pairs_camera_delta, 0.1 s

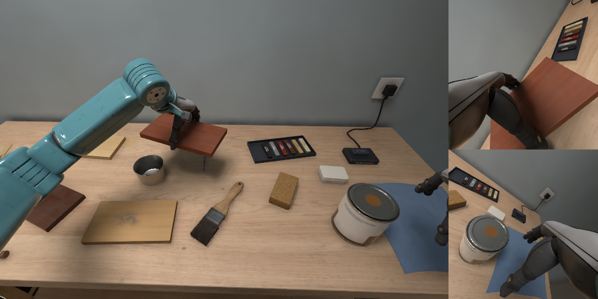R 408 122 417, 0 75 66, 37 -61 70, 96, tips 15 -12 123, 21 106 124, 4 106 125. L -113 -48 614, -8 72 69, -36 62 -70, 96, tips 16 18 120, 21 -112 119, 4 -112 123. Base. Head 22 41. Camera 532, 0 -75 -66

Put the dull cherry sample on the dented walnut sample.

R: position x=+0 y=+0 z=+0 thumb thumb_x=+0 thumb_y=+0 thumb_z=+0 | L: position x=+3 y=+0 z=-2 rotation rx=-0.3 ry=+0.6 rz=+0.2 thumb thumb_x=-2 thumb_y=-24 thumb_z=+5 index index_x=+0 index_y=+15 index_z=+4 middle middle_x=+0 middle_y=+15 middle_z=+2 | base forward=+0 left=+0 turn_left=+0.0
